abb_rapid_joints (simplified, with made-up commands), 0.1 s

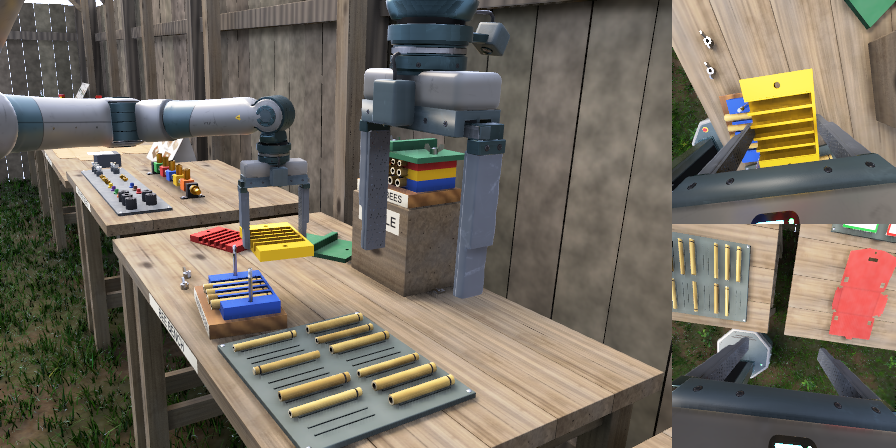R joints -21 133 25 117 126 -72 38, 482 -361 322, 0 0 -100, 0 -100 0, 128. L joints 82 46 -79 95 -95 96 -51, 643 299 130, 0 1 -100, 99 -16 0, 110. Torso joints 711. Base. Camera 159 -754 495, 49 82 -28, 86 -51 2
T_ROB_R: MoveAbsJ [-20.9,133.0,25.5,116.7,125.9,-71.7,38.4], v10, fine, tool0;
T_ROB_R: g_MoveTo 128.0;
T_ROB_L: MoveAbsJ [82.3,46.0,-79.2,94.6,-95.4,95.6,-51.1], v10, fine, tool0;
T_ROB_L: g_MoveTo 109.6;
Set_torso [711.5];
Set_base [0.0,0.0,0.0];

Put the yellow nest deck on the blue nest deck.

T_ROB_L: MoveAbsJ [83.0,43.8,-78.7,97.5,-94.3,96.9,-46.5], v300, fine, tool0;
T_ROB_L: g_MoveTo 98.0;
Set_base [0.1,0.1,0.0];
